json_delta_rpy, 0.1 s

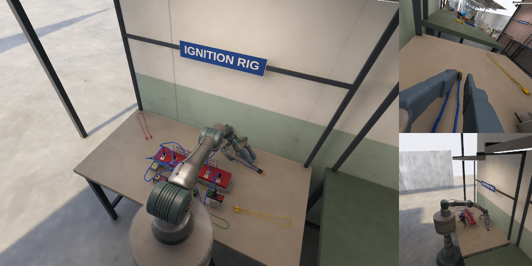R 549 -406 69, -61 -69 -39, -77 63 8, 20. Base. Camera -318 -124 1179, 70 4 -71, 8 -100 2

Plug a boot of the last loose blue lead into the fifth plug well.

{"arm": {"position": {"x": 1.3, "y": 1.3, "z": -2.3}, "rotation": {"roll": -0.5, "pitch": 0.6, "yaw": 0.1}}}
